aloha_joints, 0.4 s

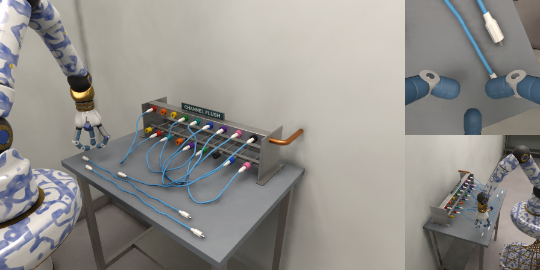R joints -34 32 1 115 -2 34 -83, 407 233 57, 1 -1 -100, -49 87 -2, 28, tips 0 -22 133, 20 11 132, -19 12 133. Torso joints 552. Base. Camera -45 -648 511, 71 58 -41, 63 -78 0
[-0.592, 0.557, 0.011, 2.000, -0.040, 0.585, -1.446, 0.20, 0.000, -0.022, 0.133, 0.020, 0.011, 0.132, -0.019, 0.012, 0.133, 0.552, 0.000, 0.000, 0.000]

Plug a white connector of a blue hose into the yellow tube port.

[-0.641, 0.610, 0.027, 1.966, -0.039, 0.570, -1.399, 0.20, 0.000, -0.022, 0.132, 0.020, 0.011, 0.132, -0.020, 0.011, 0.132, 0.552, 0.000, 0.000, 0.000]
